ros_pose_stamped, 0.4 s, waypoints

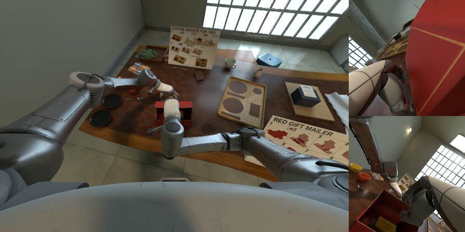R 499 25 238, 50 0 -86, 86 0 50, 25, tips 15 27 134, 26 68 136, 7 69 135, -11 43 71. L 683 37 76, -7 -7 -99, -14 99 -6, 59, tips 12 -13 134, 26 -88 135, 7 -89 135, -11 -43 71. Base. Head 0 57. Camera 126 1 755, 54 0 -84, 0 -100 0
right_pose: {position: {x: 0.4986, y: 0.0249, z: 0.2379}, orientation: {x: 0.681, y: 0.684, z: 0.184, w: 0.186}}
right_gripper: {position: 0.0253}
right_thumb: {thumb_x: 0.0147, thumb_y: 0.0271, thumb_z: 0.1338}
right_index: {index_x: 0.0260, index_y: 0.0680, index_z: 0.1355}
right_middle: {middle_x: 0.0068, middle_y: 0.0693, middle_z: 0.1351}
right_ring: {ring_x: -0.0108, ring_y: 0.0432, ring_z: 0.0713}
left_pose: {position: {x: 0.6832, y: 0.0367, z: 0.0765}, orientation: {x: 0.070, y: -0.996, z: 0.034, w: 0.039}}
left_gripper: {position: 0.0589}
left_thumb: {thumb_x: 0.0125, thumb_y: -0.0134, thumb_z: 0.1343}
left_index: {index_x: 0.0256, index_y: -0.0884, index_z: 0.1354}
left_middle: {middle_x: 0.0070, middle_y: -0.0887, middle_z: 0.1352}
left_ring: {ring_x: -0.0107, ring_y: -0.0435, ring_z: 0.0709}
base: {forward: 0.0000, left: 0.0000, turn_left: 0.000}
head: {pan: 0.000, tilt: 0.998}

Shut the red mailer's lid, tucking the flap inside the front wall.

right_pose: {position: {x: 0.4902, y: 0.0222, z: 0.2274}, orientation: {x: 0.678, y: 0.681, z: 0.195, w: 0.197}}
right_gripper: {position: 0.0170}
right_thumb: {thumb_x: 0.0159, thumb_y: 0.0319, thumb_z: 0.1338}
right_index: {index_x: 0.0251, index_y: 0.0674, index_z: 0.1350}
right_middle: {middle_x: 0.0068, middle_y: 0.0615, middle_z: 0.1352}
left_pose: {position: {x: 0.6833, y: 0.0367, z: 0.0765}, orientation: {x: 0.070, y: -0.996, z: 0.034, w: 0.038}}
left_gripper: {position: 0.0587}
left_thumb: {thumb_x: 0.0123, thumb_y: -0.0137, thumb_z: 0.1343}
left_index: {index_x: 0.0263, index_y: -0.0882, index_z: 0.1356}
left_middle: {middle_x: 0.0070, middle_y: -0.0888, middle_z: 0.1352}
left_ring: {ring_x: -0.0107, ring_y: -0.0436, ring_z: 0.0704}
base: {forward: 0.0000, left: 0.0001, turn_left: 0.000}
head: {pan: 0.002, tilt: 0.997}
